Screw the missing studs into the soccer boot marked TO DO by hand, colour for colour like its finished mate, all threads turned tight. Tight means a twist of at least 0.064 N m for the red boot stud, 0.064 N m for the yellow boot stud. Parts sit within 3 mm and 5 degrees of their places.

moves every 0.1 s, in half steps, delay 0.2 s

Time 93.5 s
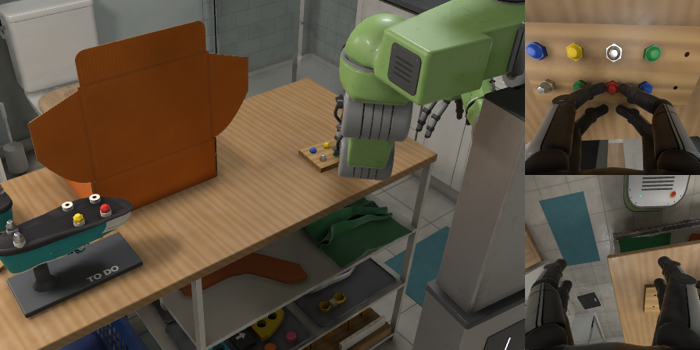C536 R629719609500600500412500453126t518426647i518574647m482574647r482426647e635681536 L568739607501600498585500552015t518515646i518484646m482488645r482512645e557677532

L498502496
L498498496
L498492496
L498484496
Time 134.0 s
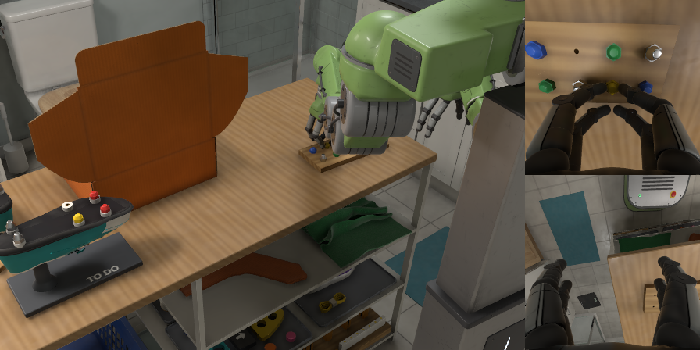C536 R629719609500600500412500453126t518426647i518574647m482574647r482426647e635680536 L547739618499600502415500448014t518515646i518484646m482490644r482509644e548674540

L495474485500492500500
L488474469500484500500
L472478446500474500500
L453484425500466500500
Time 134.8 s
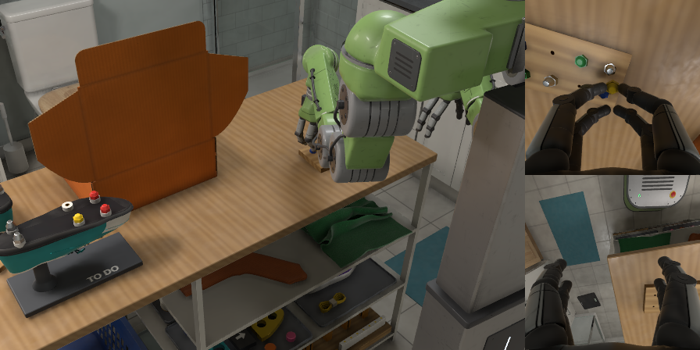C536 R629719609500600500412500453126t518426647i518574647m482574647r482426647e635680536 L533731599498600502436501423014t518515646i518484646m482490644r482509644e543686522

L407492401497456500500
L407496401497456500500
Re499502501 L408500399497454500500e481504435
L410500398499454501500
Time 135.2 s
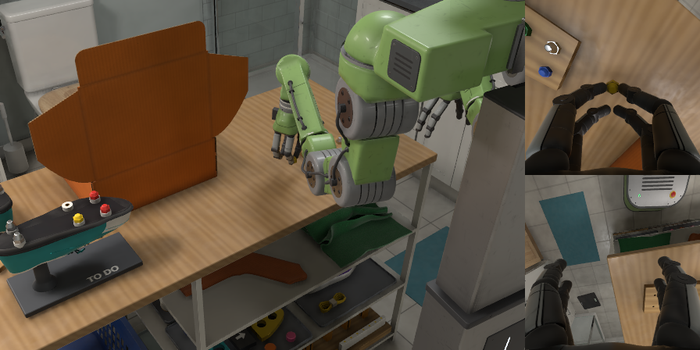C536 R629719609500600500412500453126t518426647i518574647m482574647r482426647e635680536 L514729578498600502463501407014t518515646i518484646m482490644r482509644e538691507

L410502398499454501500
L410504401499454501500
L407502403499456501500
L405500405499456501500
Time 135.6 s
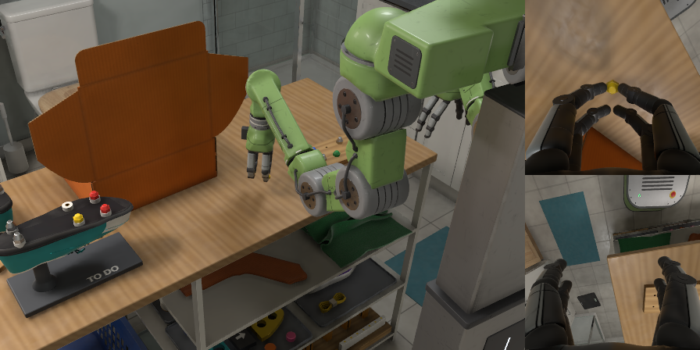C536 R629719609500600500412500453126t518426647i518574647m482574647r482426647e635680536 L495729558497600502495501400014t518515646i518484646m482490644r482509644e535693495

L403498408499454501500
L401492412499454501500
L403476416499454501500
L407456420500456503500
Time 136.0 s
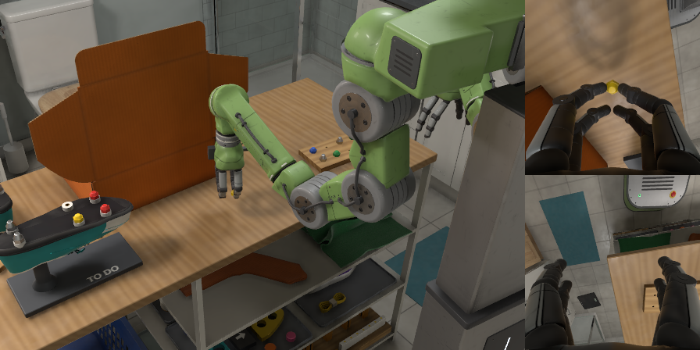C536 R629719609500600500412500453126t518426647i518574647m482574647r482426647e635680536 L476728539497600501527502404014t518515646i518484646m482490644r482509644e530693489

L413438426500456503500
L419426431500454503500
L423416438500454503500
L428410443500456503500
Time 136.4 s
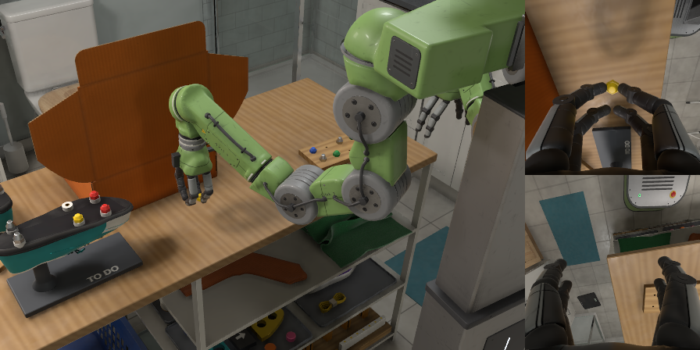C536 R629719609500600500412500453126t518426647i518574647m482574647r482426647e635680536 L457717524496600501556503417014t518515646i518484646m482490644r482509644e521685488

L429410444499456501500
L428412445499456501500
L425416445500456500500
L419422446501454501500
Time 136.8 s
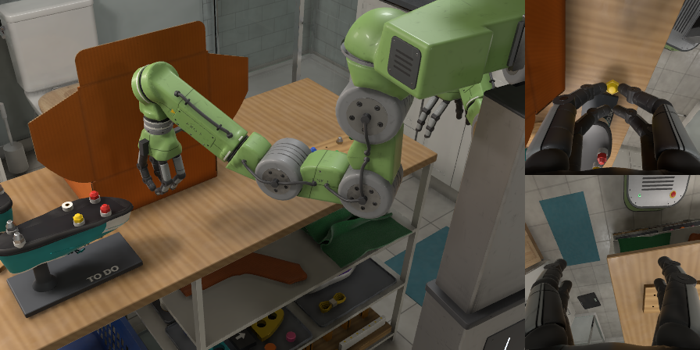C536 R629719609500600500412500453126t518426647i518574647m482574647r482426647e635680536 L442699513496600499579503439014t518514646i518484646m482490644r482509644e510667487

L414434443500456500500
L406446442500456500500
L399462443500456500500
L398476448499456501500
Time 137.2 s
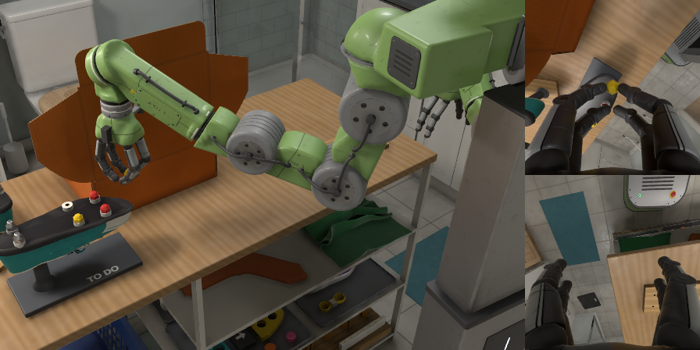C536 R629719609500600500412500453126t518426647i518574647m482574647r482426647e635680536 L423685502498600498595502467014t518514646i518484646m482490644r482509644e494652485

L401490456499456501500
L413504467500458503500
L439524480500464503500
L466538492500474503500
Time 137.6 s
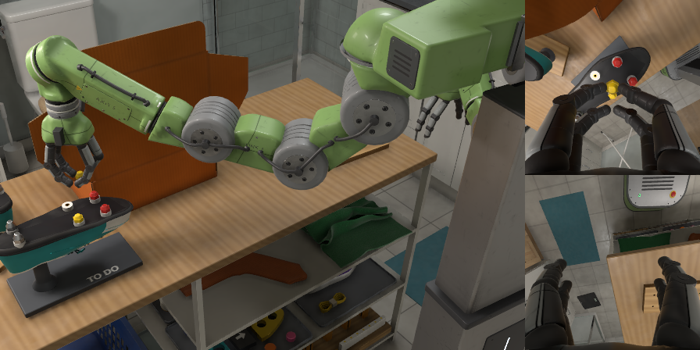C536 R629719609500600500412500453126t518426647i518574647m482574647r482426647e635680536 L403683492500600497600500499014t518514646i518484646m482490644r482509644e475646483

L489534500500484503500t500497499i500507497
L500522503500490503500
L504510501
hold
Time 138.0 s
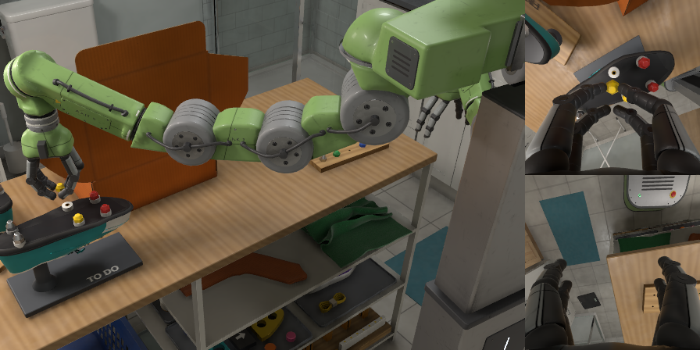C536 R629719609500600500412500453126t518426647i518574647m482574647r482426647e635680536 L398689492501600497599500513014t518515646i518485646m482490644r482509644e471648483

hold
hold
hold
L506498500
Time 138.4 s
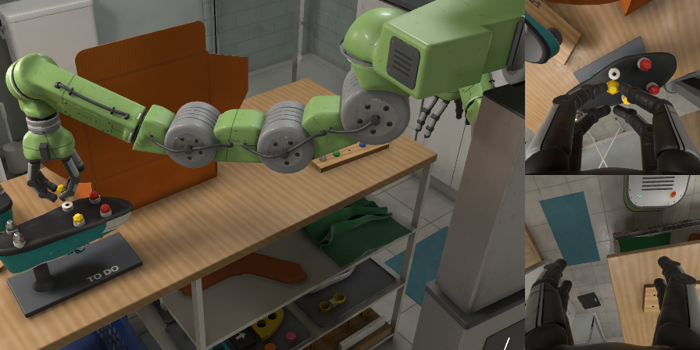C536 R629719609500600500412500453126t518426647i518574647m482574647r482426647e635680536 L398690491500600497599500514014t518515646i518485646m482490644r482509644e471649483

L508498500
L510498501
hold
hold
hold
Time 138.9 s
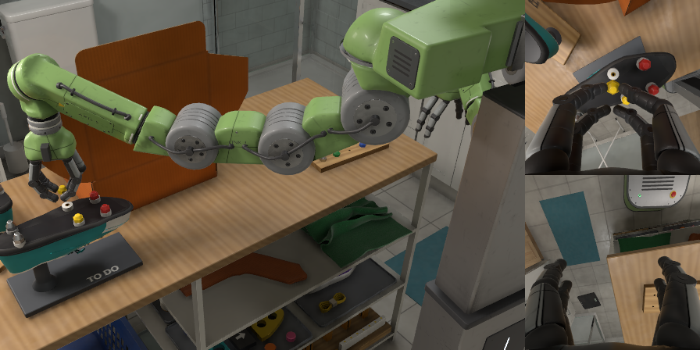C536 R629719609500600500412500453126t518426647i518574647m482574647r482426647e635680536 L398690492500600497599501513014t518515646i518485646m482490644r482509644e471650483

L502514504501500499500
L502530510
L502532507
L503526503
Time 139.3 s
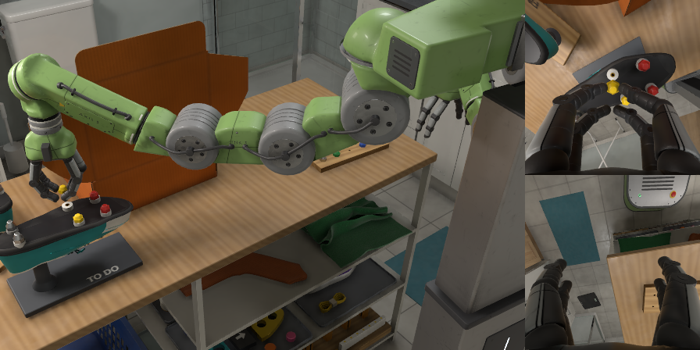C536 R629719609500600500412500453126t518426647i518574647m482574647r482426647e635680536 L398692492501600497599500513014t518515646i518485646m482490644r482509644e471651483

L503518500
L504514498t500495499i500505499
L504506498
L504506498
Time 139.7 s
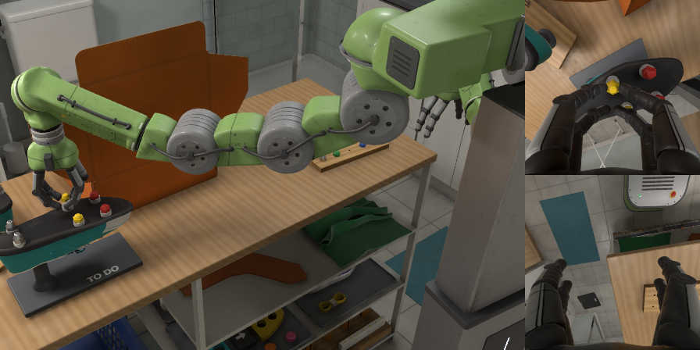C536 R629719609500600500412500453126t518426647i518574647m482574647r482426647e635680536 L398697493501600497599499513014t518515646i518485646m482490644r482509644e472654483

L504504498
L504502498
L503500500i500507497
hold
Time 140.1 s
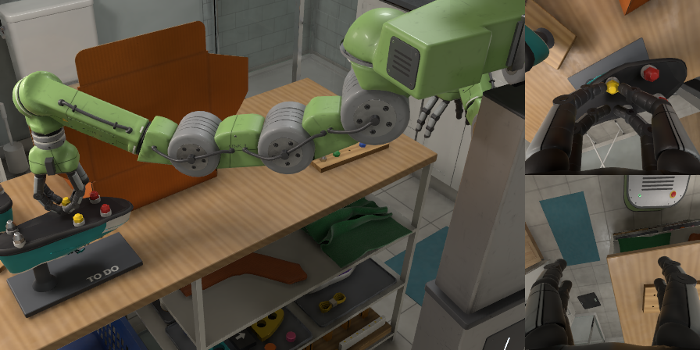C536 R629719609500600500412500453126t518426647i518574647m482574647r482426647e635680536 L398699493501600497599500513014t518515647i518484646m482490644r482509644e472655483

hold
L497500500499548501500t500494497i500508497m500502499r500498499
L490500502499594501500t500491497i500512496m500506498r500494498
L487500505496618502500i500513495m500507497r500493497
L487500507496618502500t500491497m500506498
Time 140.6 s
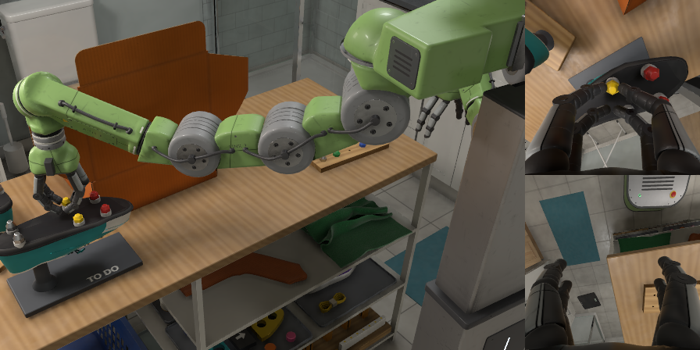C536 R629719608500600500412500453126t518426647i518574647m482574647r482426647e635680536 L397699493500600497600500492014t518514646i518485646m482491644r482508644e472654483

L489502512497618503500
L492502514499620504500
L496502516499620504500
L498502517499620501500
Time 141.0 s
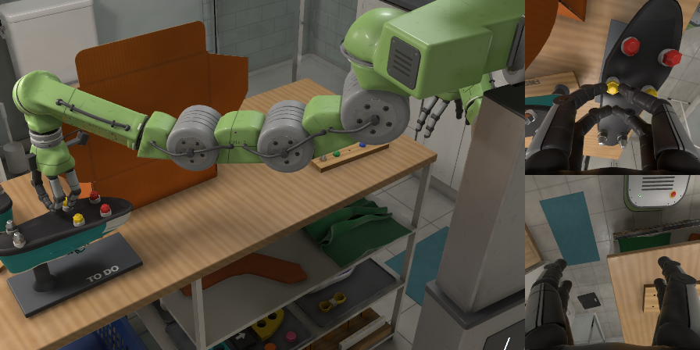C536 R629719609500600500412500453126t518426647i518574647m482574647r482426647e635680536 L394699495495600497560500420013t518515647i518486646m482493643r482506643e472652484

L502502518500618500500
L506502517501620501500
L510502515501620501500
L513502515500620500500
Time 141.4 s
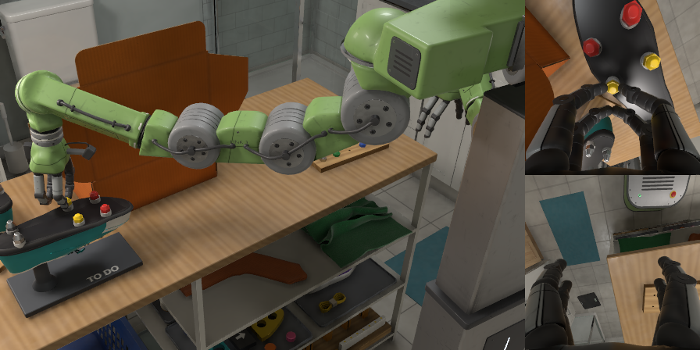C536 R629719608500600500412500453126t518426647i518574647m482574647r482426647e635680536 L393699498494600502479500402013t518515647i518486646m482494643r482506643e472651484

L516502512500620500500
L517502511501618501500
L519502507503618500500
L520502502501618499500
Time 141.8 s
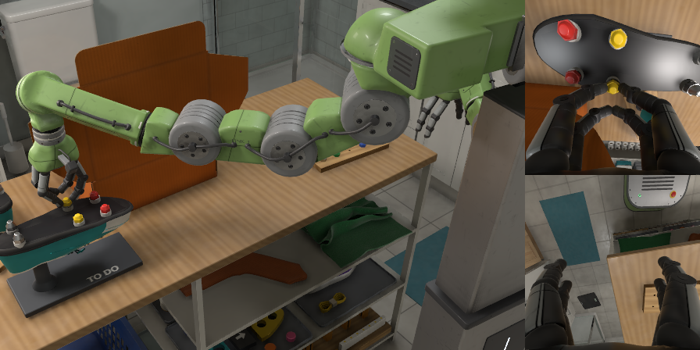C536 R629719609500600500412500453126t518426647i518574647m482574647r482426647e635680536 L395699501497600506412500453013t518515647i518486646m482494643r482506643e473648484

L520502499500618500500
L520502497500618500500
L518502492500620500500e500490500
L517502488501620499500e500500500
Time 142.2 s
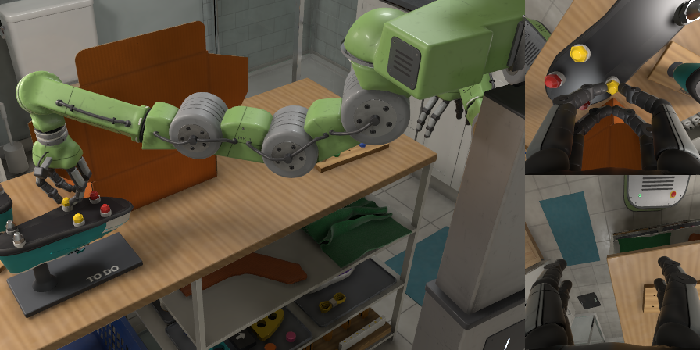C536 R629719608500600500412500453126t518426647i518574647m482574647r482426647e635680536 L399699502502600506406500535013t518514646i518485646m482494643r482506643e473644484

L514502485501620499500e499500499
L512500484501620499500e500498500
L508502483500620500500e499500501
L504502484500610500500t500493497i500510497m500503499r500497499e499498501
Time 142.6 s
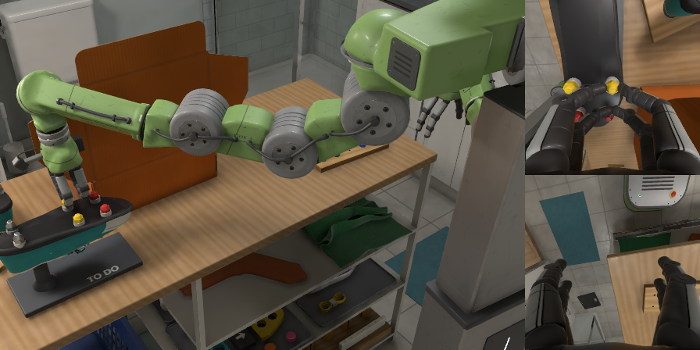C536 R629718608500600500412500453126t518426647i518574647m482574647r482426647e635680536 L401699499506600503465500594013t518514646i518485646m482494643r482506643e473643484

L504500490500572500500t500498499i500503499m500501499r500499499
L504498496t500501500i500499500m500499500r500501500
L504494498499494499500t500502500i500499500m500499500r500501500
L503490503499472499500t500502500i500499500m500498500r500502500
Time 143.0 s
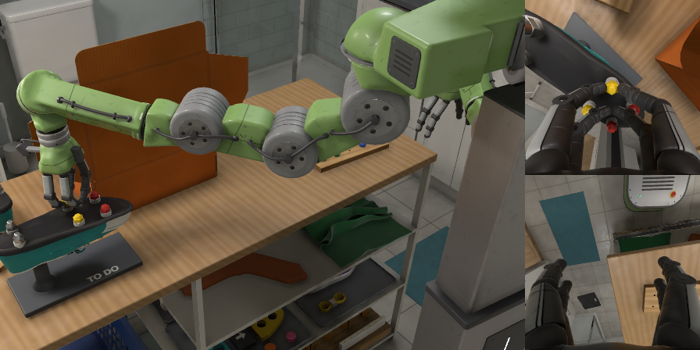C536 R629719608500600500412500453126t518426647i518574647m482574647r482426647e635680536 L402699497506600499528500596015t518514646i518484646m482493643r482507643e474643484

L503490508500434500500t500502500i500498500m500497500r500503500
L503490514500400500500t500503500i500497500m500496500r500504500
L503494514500384500500t500503500m500494501r500506501
L498494514500380500500i500499500m500493502r500508502
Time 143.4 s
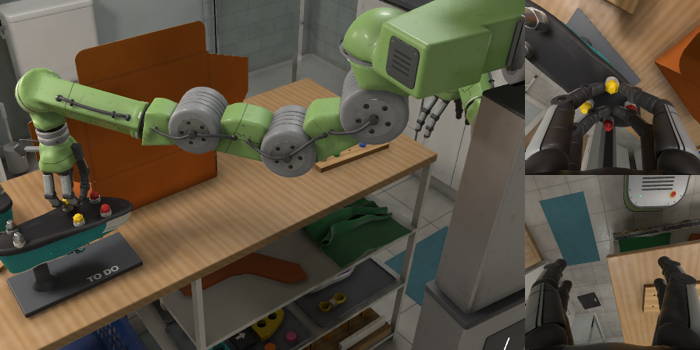C536 R629719609500600500412500453126t518426647i518574647m482574647r482426647e635680536 L402698498507600500496500600019t518517646i518482646m482491643r482509643e473644484

L493498513500380500500t500502500m500493502r500507502
L490498510500380500500t500501500m500494502r500506502
L489500506500380500500
L487498505500378500500
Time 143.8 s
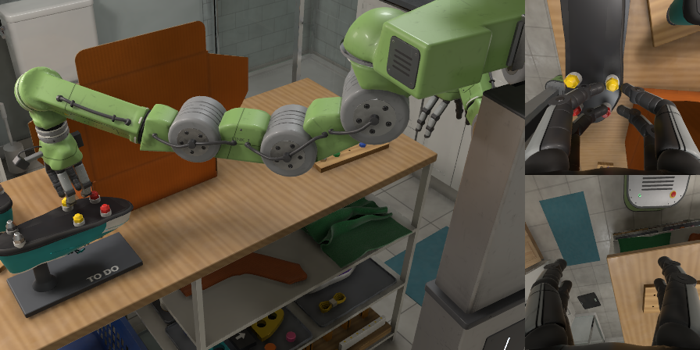C536 R629719609500600500412500453126t518426647i518574647m482574647r482426647e635680536 L400698501505600505422500563024t518520646i518480646m482483645r482517645e472649484

L486496500500380500500m500499501
L487496496500380500500
L487496493499380501500
L490498490499378501500
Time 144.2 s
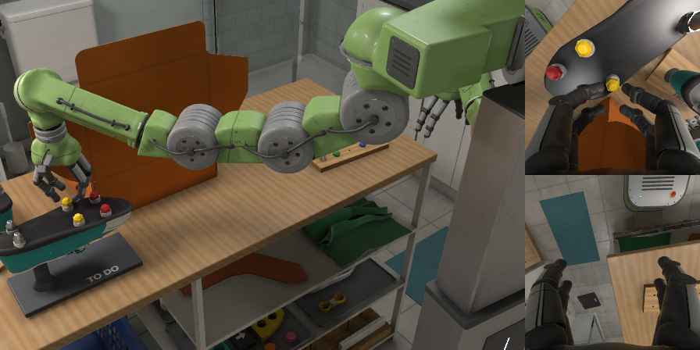C536 R629719609500600500412500453126t518426647i518574647m482574647r482426647e635680536 L397698502499600507402501482024t518520646i518480646m482480646r482519646e471652484

L493498487500380500500
L494498483500380500500r500501501
L497498483500380500500
L501498484500380500500
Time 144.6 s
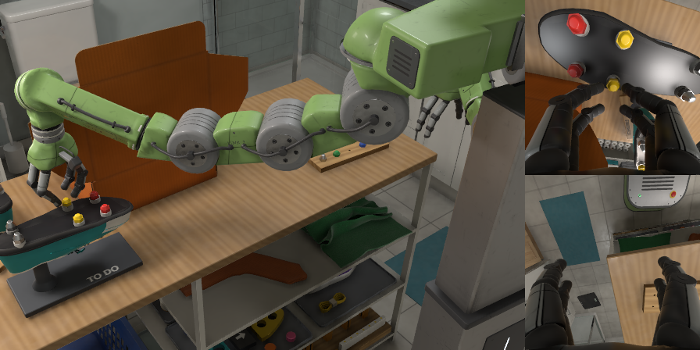C536 R629719609500600500412500453126t518426647i518574647m482574647r482426647e635680536 L394698500494600504450500413024t518520646i518480646m482480647r482519646e471654484

L505498483500378500500
L508496483500380500500
L512498484500380500500
L515496487499380499500
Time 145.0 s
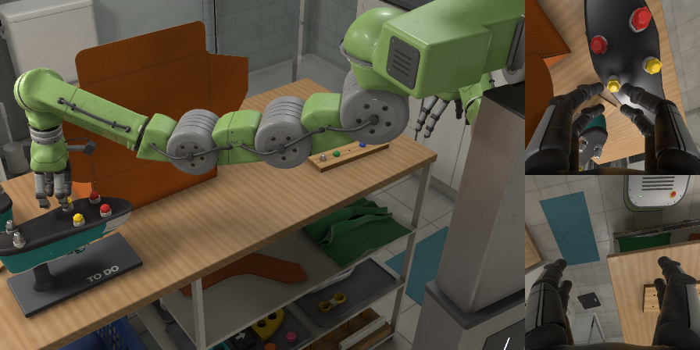C536 R629719609500600500412500453126t518426647i518574647m482574647r482426647e635680536 L393698496494600498533500406024t518520646i518480646m482480647r482520647e471655485

L517498488499378499500
L520498491500380500500
L521502495500380500500
L520504499500388500500t500498500i500502501m500503500r500496500
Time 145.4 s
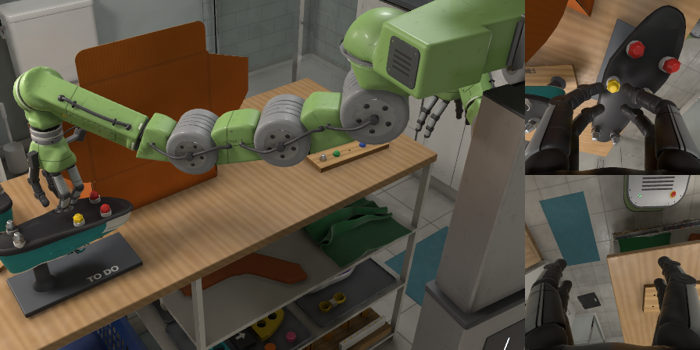C536 R629719609500600500412500453126t518426647i518574647m482574647r482426647e635680536 L396698494498600494593500464024t518520646i518480646m482480647r482520647e471655485

L514506500500428500500t500495500i500504501m500505500r500494500
L507506498500472500500i500504500m500505500
Lt500495500i500506500m500505500r500495500
Lt500498499i500505498m500504498r500496498
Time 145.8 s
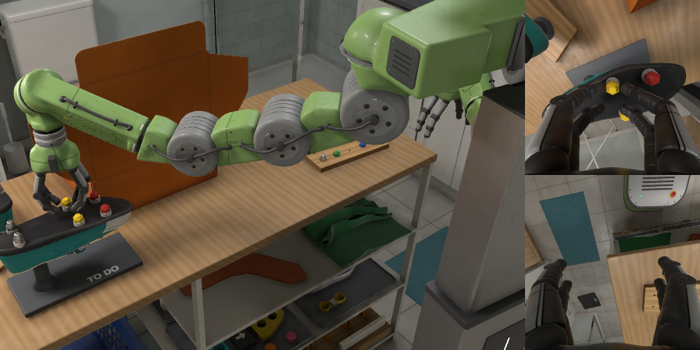C536 R629719609500600500412500453126t518426647i518574647m482574647r482426647e635680536 L399699493502600494596500527019t518517646i518482647m482483647r482516647e471656484

Lt500495498i500509497m500508497r500492497
Lt500491496i500513494m500511495r500488494
L503498500500508500500m500510496
L497498500500548500500t500490496i500513495m500507497r500492497
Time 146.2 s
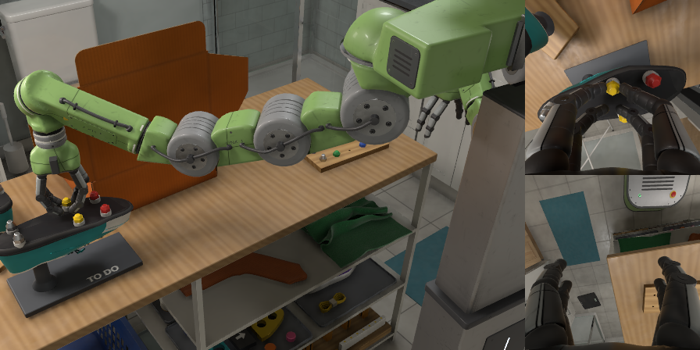C536 R629719609500600500412500453126t518426647i518574647m482574647r482426647e635680536 L399700493502600494596500527015t518516646i518485646m482490645r482510645e471656484

L492498500500594500500t500491497
L487498502499618501500r500495498
L487498505500622503500r500495498
L489498509501622501500
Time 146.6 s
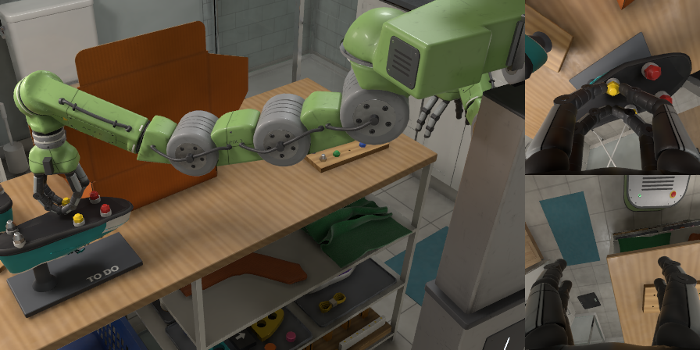C536 R629719608500600500412500453126t518426647i518574647m482574647r482426647e635680536 L397700493500600493599499484013t518515646i518486646m482493643r482506643e471655485

L490498510500624500500
L493498513500624500500
L496498516500622500500
L500498517500622500500
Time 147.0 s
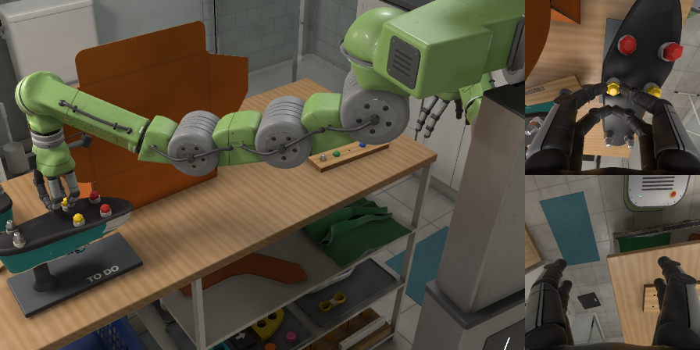C536 R629719609500600500412500453126t518426647i518574647m482574647r482426647e635680536 L394700496494600496550500414013t518515646i518486646m482493643r482506643e471655485

L503498517501622501500
L507498515501622501500
L510498515501622501500e501500499
L515498514500622500500e500500500
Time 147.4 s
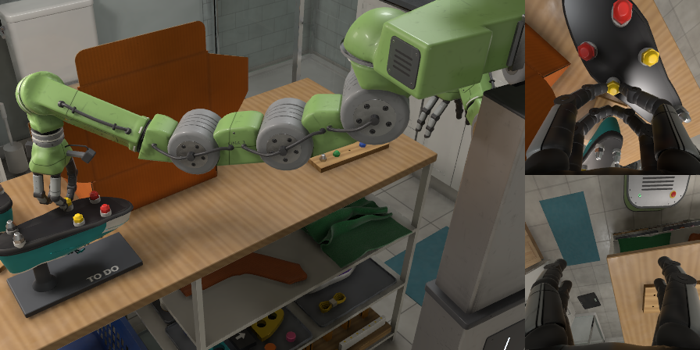C536 R629719608500600500412500453126t518426647i518574647m482574647r482426647e635680536 L393700499494600502466500406013t518515646i518486646m482493643r482506643e472654485

L517498511500622500500e499498501
L519498507500624500500
L521498504501624499500
L520498499501622499500
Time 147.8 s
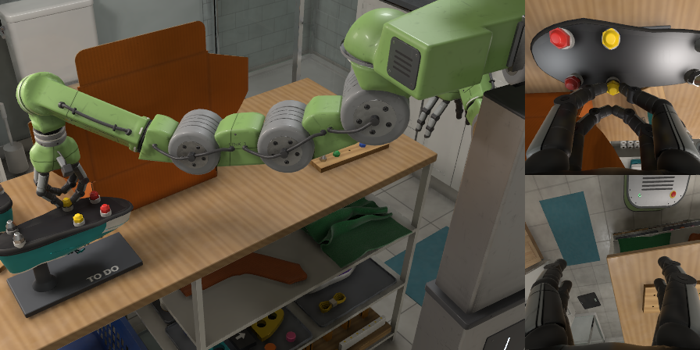C536 R629718608500600500412500453126t518426647i518574647m482574647r482426647e635680536 L396700502497600506406500466013t518515646i518486646m482493643r482506643e472654485

L520498497500622500500
L518498492500622500500
L518498490500624500500
L515498487501622499500
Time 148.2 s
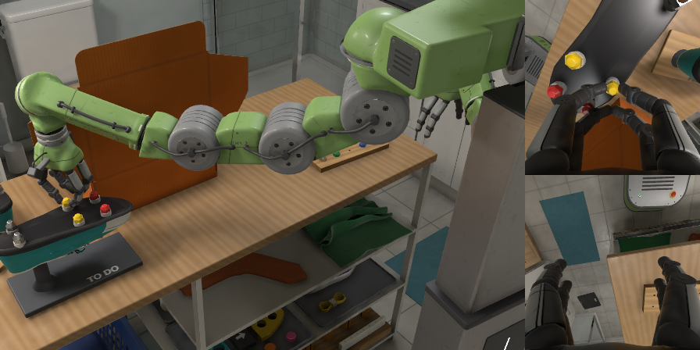C536 R629718608500600500412500453126t518426647i518574647m482574647r482426647e635680536 L400700501503600506414500551013t518514646i518485646m482493643r482506643e472651485

L512498484500624500500
L508498483500624500500
L505498483500616500500t500494498i500510497m500504499r500496499
L504496490500574500500t500498499i500504499m500501499r500499499
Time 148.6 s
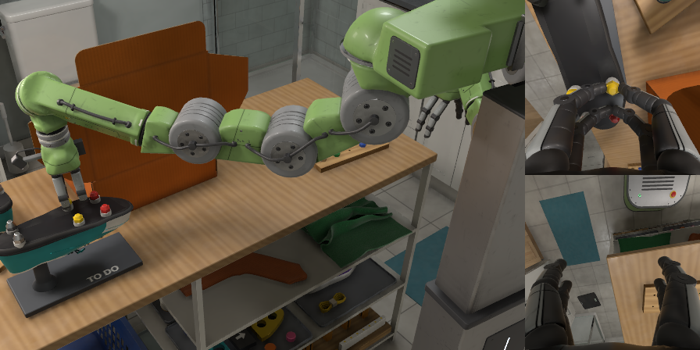C536 R629718608500600500412500453126t518426647i518574647m482574647r482426647e635680536 L402700498507600501484500599013t518514646i518485646m482493643r482506643e473646484

L504494496t500501500i500499500m500499500r500501500
L504492501500494500500t500501500i500499500m500499500
L504488504500472500500t500502500i500499499m500498500r500502500
L503488508500436500500t500503500i500498499m500498500r500503500
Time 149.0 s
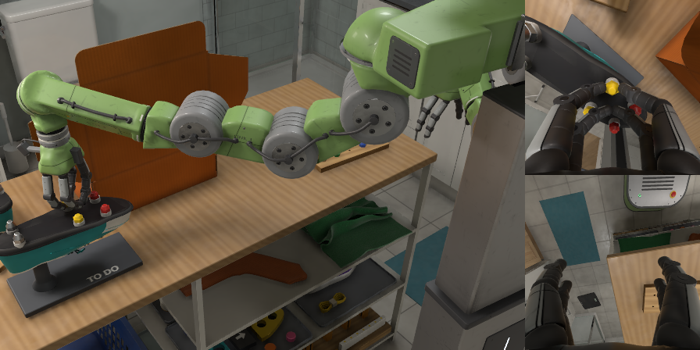C536 R629719609500600500412500453126t518426647i518574647m482574647r482426647e635680536 L402700497507600498527500596016t518515646i518483647m482492644r482507644e474644484

L503490511500402500500t500504500i500497499m500496500r500504500
L500494514500384500500t500502500i500497500m500496500r500504500
L498496514500378500500t500501500i500499500m500493502r500507502
L493498513500378500500t500501500m500493502r500508502
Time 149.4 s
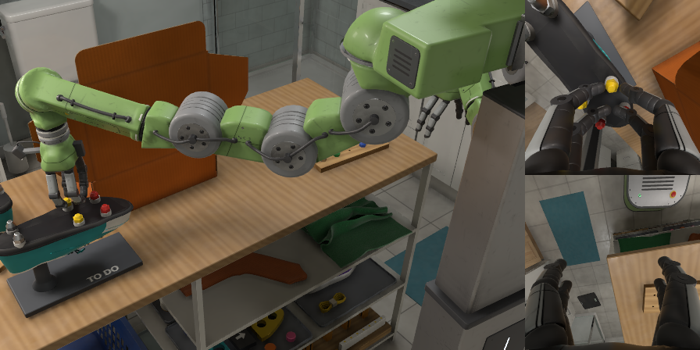C536 R629719609500600500412500453126t518426647i518574647m482574647r482426647e635680536 L402698499507600502476500597022t518519646i518481646m482490644r482510644e473647484

L490498510500380500500m500494502r500507502
L487498507500380500500m500496501r500505501
L487496505499380501500m500497501r500503501
L489498500499380501500
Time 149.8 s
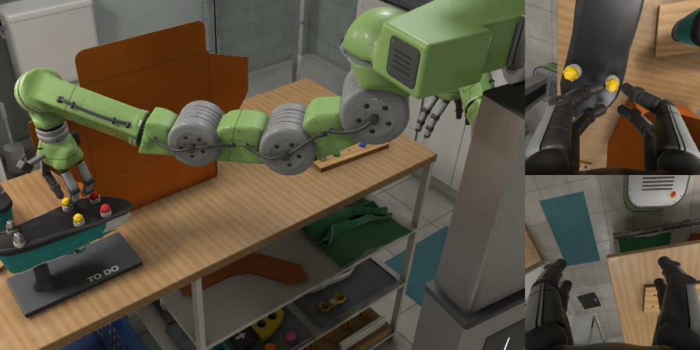C536 R629719609500600500412500453126t518426647i518574647m482574647r482426647e635680536 L399698502504600506411500545024t518520646i518480646m482482646r482517646e472651485

L489498497500380500500
L487498493501380501500
L488496489500380500500
L491496486500378500500
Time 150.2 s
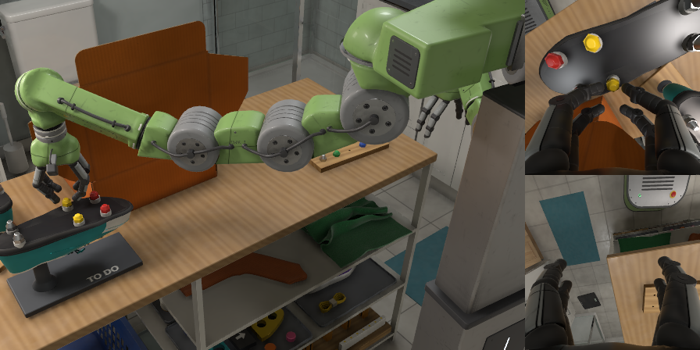C536 R629719609500600500412500453126t518426647i518574647m482574647r482426647e635680536 L396698502498600506408501461024t518520646i518480646m482480646r482519646e471653485

L493498485500378500500
L498498484499380501500
L502496483499380501500
L507498481500380500500
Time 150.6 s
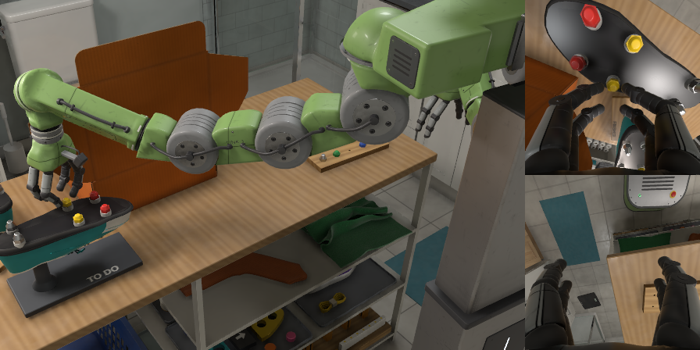C536 R629719609500600500412500453126t518426647i518574647m482574647r482426647e635680536 L393698499494600502470500405024t518520646i518480646m482480646r482520646e471654485

L507498481500380500500
L511498486500380500500
L515498487500380500500
L517496488500380500500
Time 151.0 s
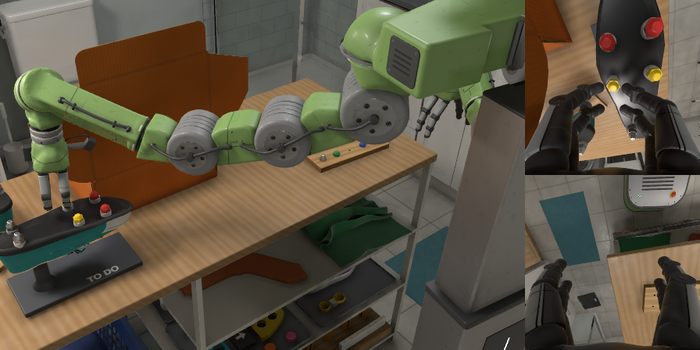C536 R629719609500600500412500453126t518426647i518574647m482574647r482426647e635680536 L394698495494600496552500415024t518520646i518480646m482480646r482520646e471655485

L520498491500378500500
L521502495500380500500
L520506499499388499500t500498500i500502500m500502500r500498500
L514506500499428499500t500495500i500504500m500504500r500496500
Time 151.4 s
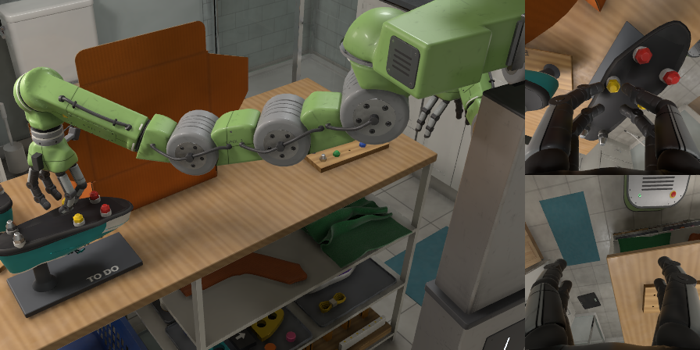C536 R629719609500600500412500453126t518426647i518574647m482574647r482426647e635680536 L397698493499600494599500485024t518520646i518480646m482480646r482520646e471655485

L508506500500472500500i500504500m500505500
Lt500495500i500504500m500505500r500496500
Lt500499500i500501500m500501500r500499500
Lt500497498i500505498m500504498r500495498
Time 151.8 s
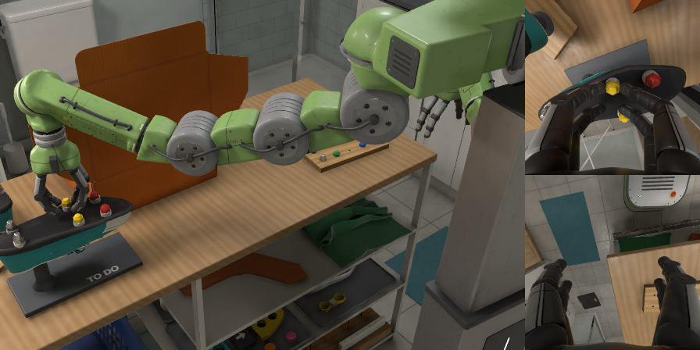C536 R629719609500600500412500453126t518426647i518574647m482574647r482426647e635680536 L399700494502600493596500527017t518516647i518483646m482484646r482516646e471656485

Lt500494497i500510496m500508496r500491496
L501498499500508500500t500491496i500513495m500511495r500489495
L496496499500548500500t500492497r500492497
L490496499500592500500t500491497r500495499
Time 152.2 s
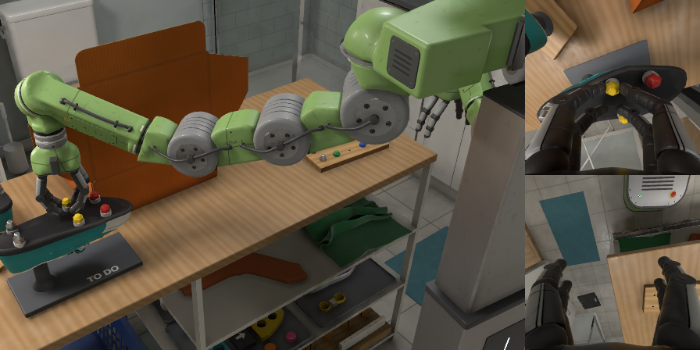C536 R629719609500600500412500453126t518426647i518574647m482574647r482426647e635680536 L399700494502600494596500526014t518515646i518485646m482490644r482510644e471656485

L487496502501618501500m500503499
L487496505501624501500
L487496507500624503500
L489498512499622501500
